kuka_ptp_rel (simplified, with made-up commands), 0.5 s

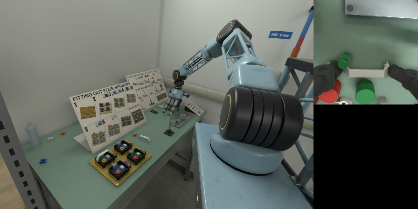R joints 96 66 34 79 -42 50 -114, 255 -760 26, 0 2 -100, 43 90 2, 67, tips 0 -47 174, 30 124 158, 0 44 174, -30 122 160. Torso joints 633. Base. Camera 250 362 584, 12 -89 -43, -98 -17 8

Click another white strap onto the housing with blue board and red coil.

PTP_REL {A1 0.51, A2 -2.58, A3 0.74, A4 1.38, A5 1.07, A6 1.20, A7 -0.15}
GRIP(54.5)
SET_thumb({thumb_x 0.0, thumb_y 2.5, thumb_z -0.6})
SET_index({index_x 0.0, index_y -13.7, index_z 10.2})
SET_middle({middle_x 0.0, middle_y -2.8, middle_z -0.7})
SET_ring({ring_x 0.0, ring_y -10.2, ring_z 8.1})
